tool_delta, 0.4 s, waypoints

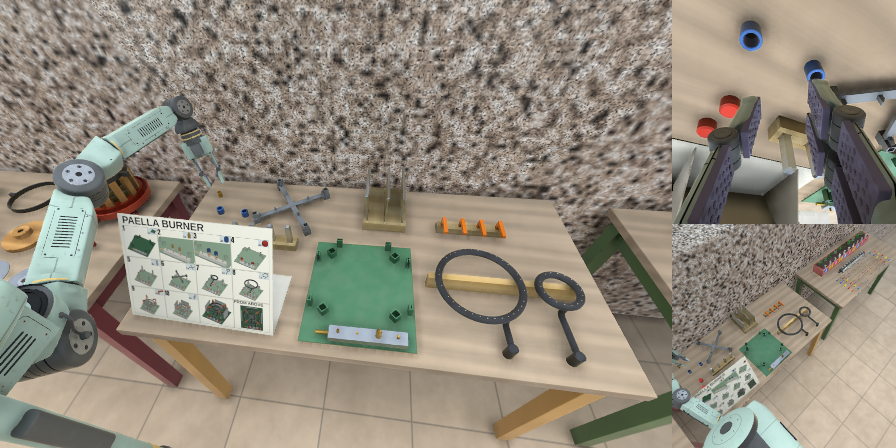R -449 637 848, 25 93 -26, 90 -13 41, 34. Base. Camera 785, -2 72 70, 100 3 0

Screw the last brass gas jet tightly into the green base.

R500500500 B510546500
